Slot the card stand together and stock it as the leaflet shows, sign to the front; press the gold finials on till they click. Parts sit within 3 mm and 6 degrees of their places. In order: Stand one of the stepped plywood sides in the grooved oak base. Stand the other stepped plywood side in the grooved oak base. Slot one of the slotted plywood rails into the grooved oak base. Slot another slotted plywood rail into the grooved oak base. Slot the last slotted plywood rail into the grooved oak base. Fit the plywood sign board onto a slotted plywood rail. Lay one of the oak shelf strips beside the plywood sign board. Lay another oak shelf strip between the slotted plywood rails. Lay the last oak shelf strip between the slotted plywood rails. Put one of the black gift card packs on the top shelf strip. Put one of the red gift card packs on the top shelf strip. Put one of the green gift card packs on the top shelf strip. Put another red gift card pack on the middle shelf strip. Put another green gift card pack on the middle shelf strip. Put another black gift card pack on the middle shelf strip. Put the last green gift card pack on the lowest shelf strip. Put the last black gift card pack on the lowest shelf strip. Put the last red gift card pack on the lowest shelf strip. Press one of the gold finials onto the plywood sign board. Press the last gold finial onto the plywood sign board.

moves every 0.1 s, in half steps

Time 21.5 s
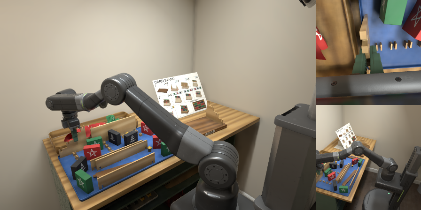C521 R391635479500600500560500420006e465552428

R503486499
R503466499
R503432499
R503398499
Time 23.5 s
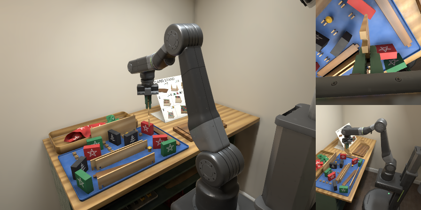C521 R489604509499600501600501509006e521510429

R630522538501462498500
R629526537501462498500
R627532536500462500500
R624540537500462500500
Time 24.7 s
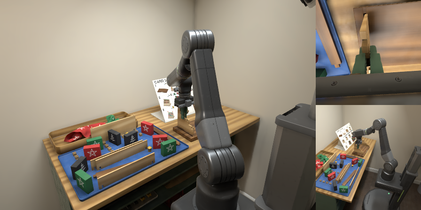C521 R536628523500600500584500554006e536516447

hold
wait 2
R498498496
R496498495
hold
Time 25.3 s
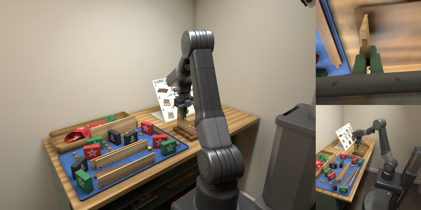C521 R535628523500600500584500554006e536516447

hold
hold
R499504497
R498508499
R500512500
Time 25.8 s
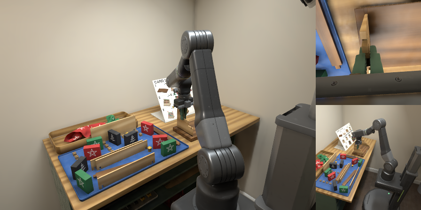C521 R535629523500600500584500554006e536516447

R501512498
R501512496
R499514497
R500516500
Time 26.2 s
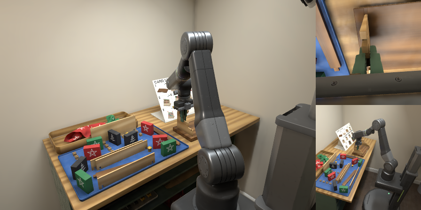C521 R535633523500600500584500554006e536517449

R501512498
hold
hold
hold
R498502499503500499510
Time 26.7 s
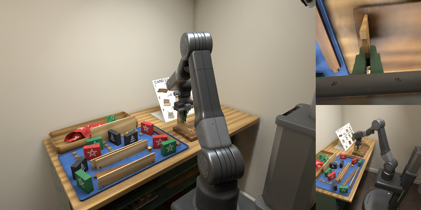C521 R535633523499600500584500554006e536518449

R498502499503500499507
hold
hold
R501500498
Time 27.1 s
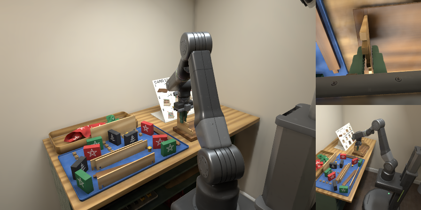C521 R535634523500600501584500554013e535518450

R501496498500500500500
hold
R499498497
R499488497
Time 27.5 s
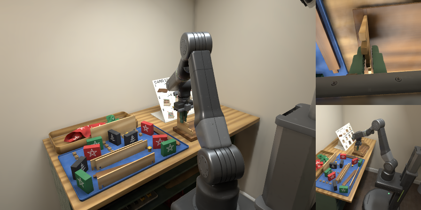C521 R535634523500600501584500554013e535518450

R499468497
R499438497
R499408494500502500500
R482400473500512500500
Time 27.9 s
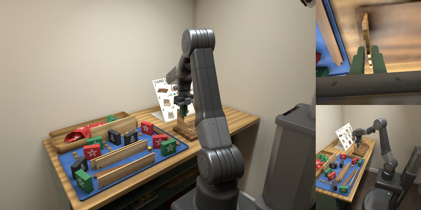C521 R535622523500600501584500554013e537514443

R455416441500526500500
R433442413500540500500
R423466399500546500500
R421486395499548502500
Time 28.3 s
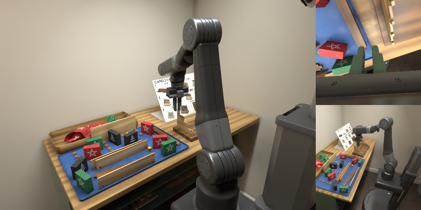C521 R522608506500600502595499530013e536506425

R419496394497550501500
R419502394497552501500
R418506393499550502500
R419510394499550502500
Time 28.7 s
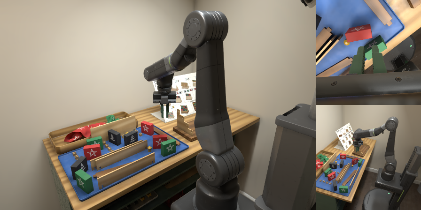C521 R505608484500600501600500493013e536502410

R420512392499550502500
R419512394499550502500
R419512394499550502500
R418512395499550502500
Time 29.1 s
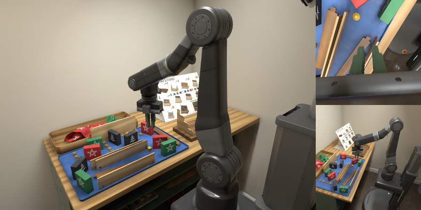C521 R487611461500600501590500457013e536501401

R418512395499550502500
R422512400497548501500
R429512408497544501500
R443510426499534502500
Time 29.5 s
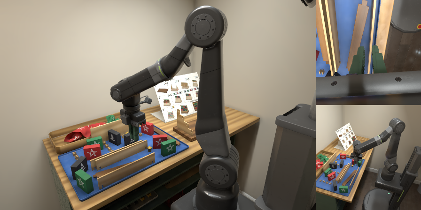C521 R471613440501600501569500428013e533501397

R461506450499524502500
R477504473499514502500
hold
R498500499
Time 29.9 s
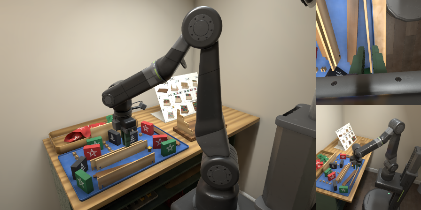C521 R465614432501600501560500420013e530501396

R502498501499500502500
hold
R502510501500500500513
R500526500
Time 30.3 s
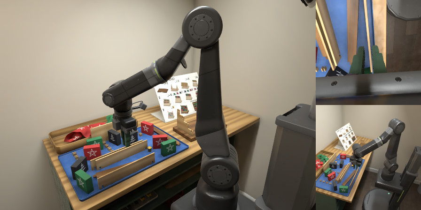C521 R465615433500600500560500420013e530501396

R500546500
R500568500
R502570501
R502552501
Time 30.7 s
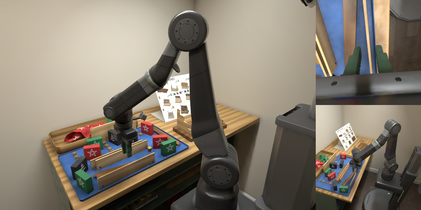C521 R465628433501600500560500420026e521503399

R502528501
R502510501
R503502499
hold
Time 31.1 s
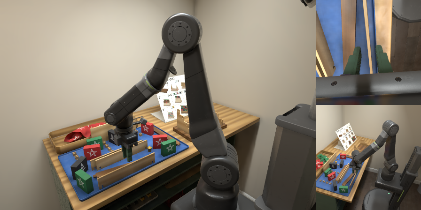C521 R465632433500600500560500420026e518504400

hold
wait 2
R503500502
hold
hold
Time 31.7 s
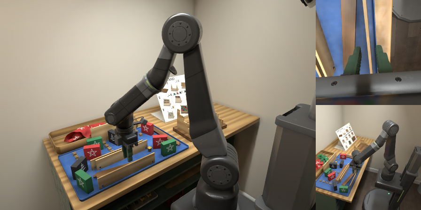C521 R465632433500600500560500420026e518504400

hold
R500514500
R503530499
R503538499
R500538500
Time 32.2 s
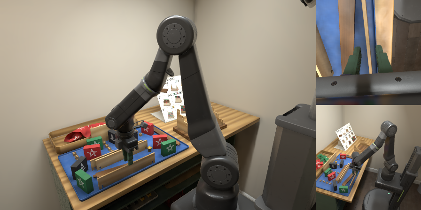C521 R465637433500600500560500420026e513506401

R500536500
R503528499
R503514499
hold
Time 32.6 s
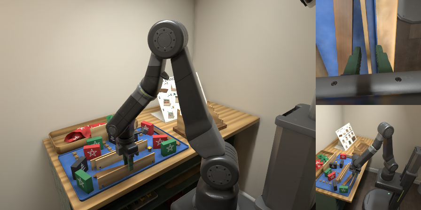C521 R465643433500600500560500420026e508508403

hold
hold
R502498501500500500474
hold
hold
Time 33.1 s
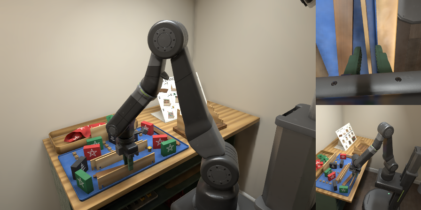C521 R465643433500600500560500420013e508508403

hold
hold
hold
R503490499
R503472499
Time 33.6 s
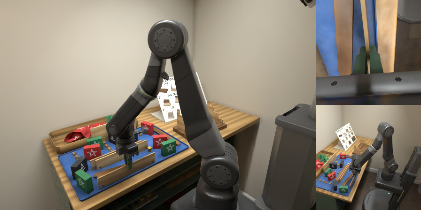C521 R465642433500600500560500420005e509508403

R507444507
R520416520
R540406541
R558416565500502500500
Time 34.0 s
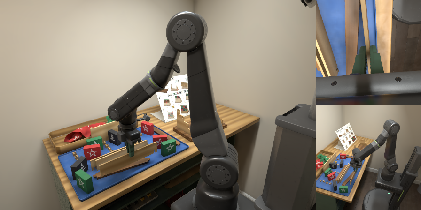C521 R469627438500600500560500420006e524503400

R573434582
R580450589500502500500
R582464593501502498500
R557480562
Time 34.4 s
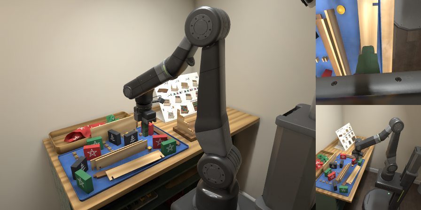C521 R486615456499600500559500419000e535501401

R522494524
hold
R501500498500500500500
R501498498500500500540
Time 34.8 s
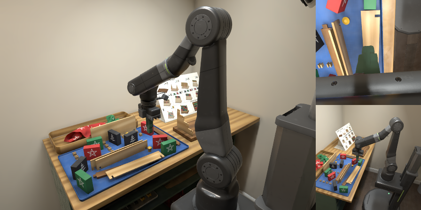C521 R488614459500600500559500419000e536501401

R498508496500500500540
R493524493500502500540
R486546486500504500540
R477568477500504500540
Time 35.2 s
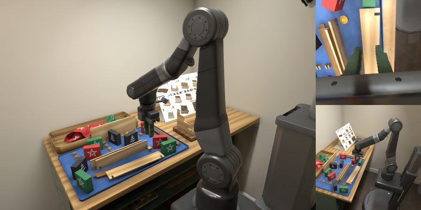C521 R487619457500600500558500419036e532501403

R472580474500504500533
R473578475500506500500
R480562480
R488540485
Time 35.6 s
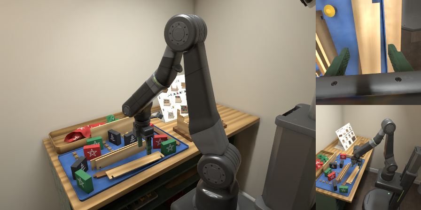C521 R481635452501600500555499417069e520505409

R494520491
hold
hold
R502498501502502501500
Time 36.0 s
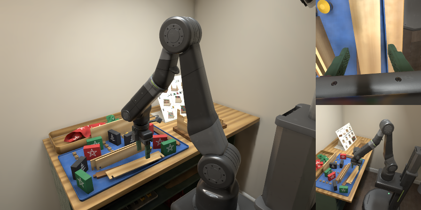C521 R480638451500600500555500417069e517506410

hold
R501498498500500500500
hold
R502500501
R502510501
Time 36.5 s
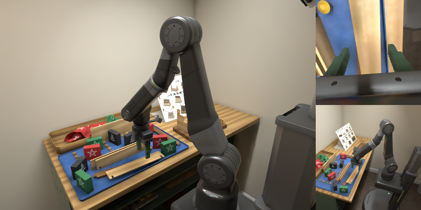C521 R480638451500600500555500416069e518506410

R502524501
R502530501
R502528501
R503524499
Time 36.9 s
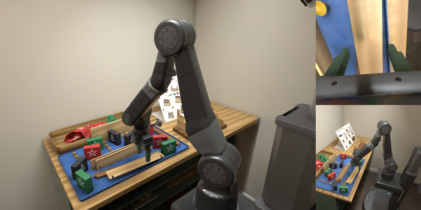C521 R480644452500600500555500416069e513508413

R503524499
R501522498
R500518500
R501512498
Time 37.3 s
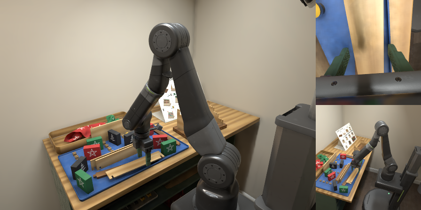C521 R480649452500600500555500416069e509510415

hold
hold
R502498501499500502460
R502498501499500502460
